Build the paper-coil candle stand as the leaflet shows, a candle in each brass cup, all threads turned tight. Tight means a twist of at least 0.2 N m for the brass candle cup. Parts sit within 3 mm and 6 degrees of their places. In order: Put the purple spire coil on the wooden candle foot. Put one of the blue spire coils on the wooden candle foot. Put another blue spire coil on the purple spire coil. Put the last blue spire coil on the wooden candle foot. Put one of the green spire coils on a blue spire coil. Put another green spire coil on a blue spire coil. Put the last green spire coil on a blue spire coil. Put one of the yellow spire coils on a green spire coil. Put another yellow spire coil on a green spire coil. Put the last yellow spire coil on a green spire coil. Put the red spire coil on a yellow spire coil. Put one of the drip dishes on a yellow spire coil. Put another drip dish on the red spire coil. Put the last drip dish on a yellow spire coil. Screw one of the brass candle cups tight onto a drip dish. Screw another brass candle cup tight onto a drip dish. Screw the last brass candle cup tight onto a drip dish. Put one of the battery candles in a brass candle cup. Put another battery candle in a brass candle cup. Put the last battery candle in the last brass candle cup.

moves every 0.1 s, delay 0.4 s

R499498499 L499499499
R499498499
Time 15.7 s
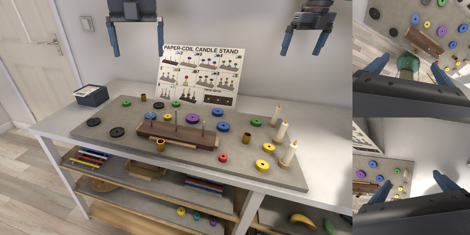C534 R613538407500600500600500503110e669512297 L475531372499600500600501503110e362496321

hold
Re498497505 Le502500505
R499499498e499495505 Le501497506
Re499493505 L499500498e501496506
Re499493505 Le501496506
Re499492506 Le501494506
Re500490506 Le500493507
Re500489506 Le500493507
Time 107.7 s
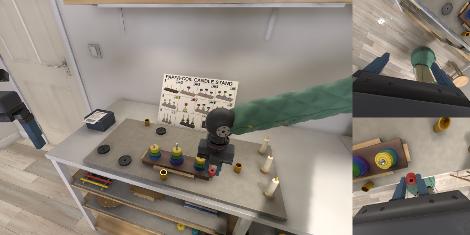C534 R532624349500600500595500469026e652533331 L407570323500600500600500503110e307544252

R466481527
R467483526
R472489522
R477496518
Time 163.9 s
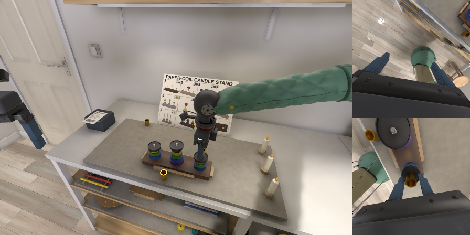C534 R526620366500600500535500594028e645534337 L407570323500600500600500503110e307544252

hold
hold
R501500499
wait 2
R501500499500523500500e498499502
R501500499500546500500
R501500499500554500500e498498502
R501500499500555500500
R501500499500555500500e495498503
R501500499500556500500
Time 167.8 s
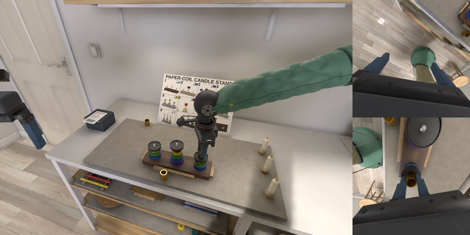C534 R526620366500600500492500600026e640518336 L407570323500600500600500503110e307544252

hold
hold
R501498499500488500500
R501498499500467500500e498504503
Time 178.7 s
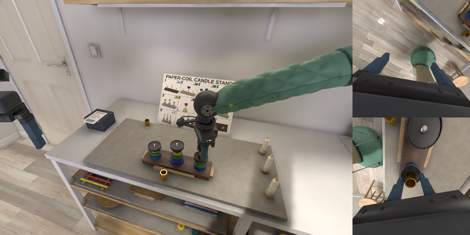C534 R526620366500600500478500598042e640518336 L407570323500600500600500503110e307544252

R501499499500445500500
R501498499501446501500e500508502
R501499499500445501500
R501499499500444500500e500507503
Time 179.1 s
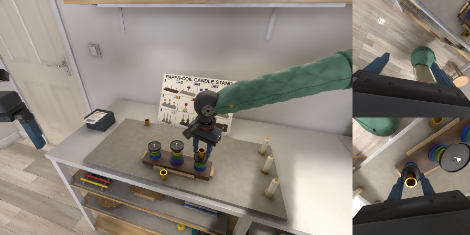C534 R526620366500600500414500551042e641522336 L407570323500600500600500503110e307544252

R501499499500445500500
R500498499501444500500e500507503
R501499499501446500500
R501498499500447500500e498505503
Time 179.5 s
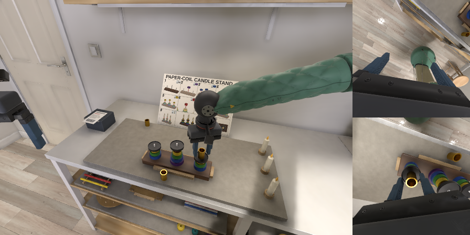C534 R526620366500600500405499470042e642524336 L407570323500600500600500503110e307544252

R501492499500460500500
R500484498500475500500
R494478496500482500500
R486476495500483500500
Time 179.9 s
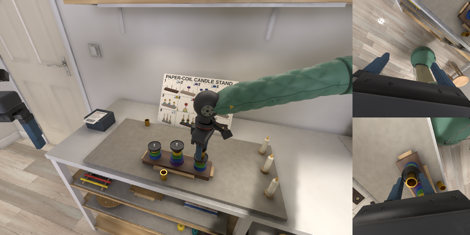C534 R526620366500600500458500409042e643527337 L407570323500600500600500503110e307544252

R475480493500483500500e479489513
R467487491500483501500e470491518
R463493489500483500500
R464496489500483500500
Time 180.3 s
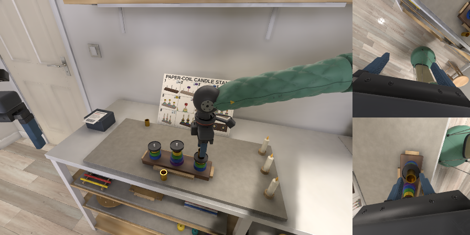C534 R525615365500600500504500400042e643525336 L407570323500600500600500503110e307544252

R465501489500483500500
R467507489500483501500e464504520
R469515490500482501500e465510520
R474522492500483500500e469517520
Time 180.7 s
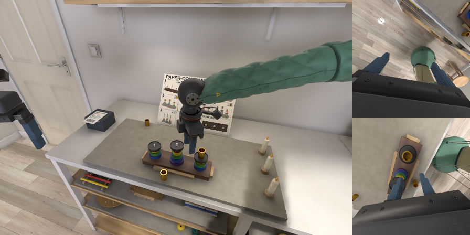C534 R513609362500600500527500404042e631521343 L407570323500600500600500503110e307544252

R481529493500483500500e474523518
R488531496500483501500e481521513
R494529497500482501500e487521510
R498523498500482500500
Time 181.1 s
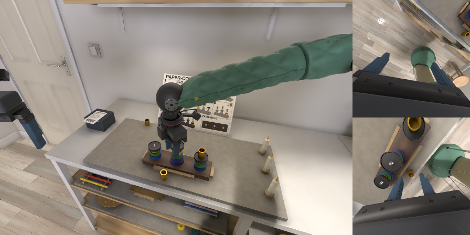C534 R496612358500600500554500416042e617522351 L407570323500600500600500503110e308543252

R500516499501483500500
R501511498500484501500
R501504499500490501500
hold
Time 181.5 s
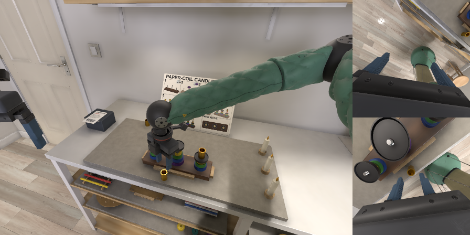C534 R490626356500600500574500433042e609530357 L407570323500600500600500503110e308543252

hold
hold
R501506499
R501514499
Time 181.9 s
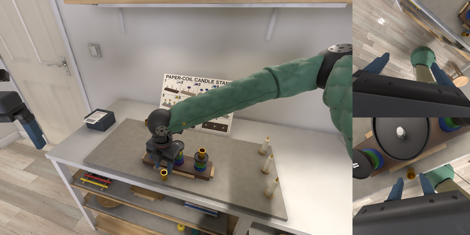C534 R490631356500600500587500451042e609534358 L407570323500600500600500503110e308543252

R501517499
R501515499
R501511499e493507503
R501508499
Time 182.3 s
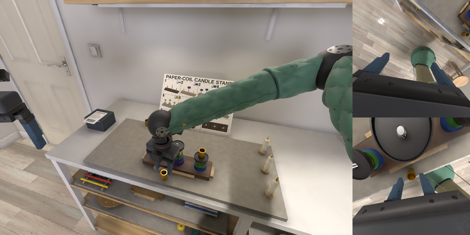C534 R490633356500600500587500451042e609535358 L407570323500600500600500503110e308544252

hold
R501500498
R501499499500500500460
R501499499500500500460
